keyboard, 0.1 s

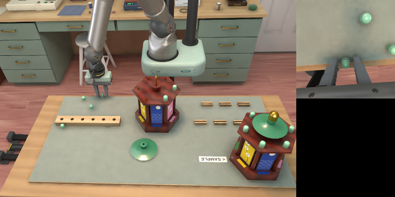R -249 794 906, 0 100 0, -100 0 4, 30. Camera 820, -3 67 74, 100 4 0

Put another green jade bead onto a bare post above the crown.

> x30
